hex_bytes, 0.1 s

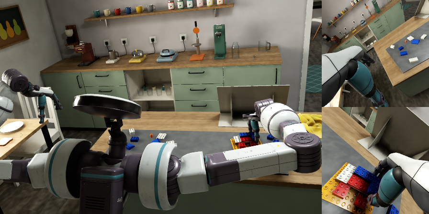R 416 898 1419, 1 100 1, 5 -1 100, 63, tips 21 16 153, 34 99 155, 9 99 154. L -626 567 1295, 0 100 0, -29 0 -96, 119, tips 21 14 152, 30 -130 154, 6 -130 154. Base. Camera 962, -5 42 90, 99 13 0

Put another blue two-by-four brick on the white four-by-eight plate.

80080080080080080065E8007EC7FF80080F80080080F800800800800800800800000800800800800800800800800800800800800
